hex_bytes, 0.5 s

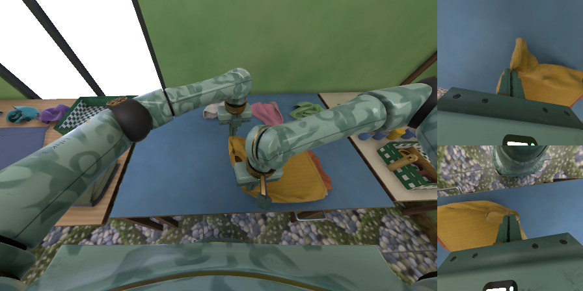R 98 439 160, 0 100 -2, -99 0 -14, 2. L 53 439 377, 0 100 0, 99 0 15, 3. Base. Head 0 54. Camera 1369, 0 81 58, 100 0 0

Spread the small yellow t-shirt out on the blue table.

7807DA6468017FC671FFF90A70E6317FF80C664FFF800800800800800
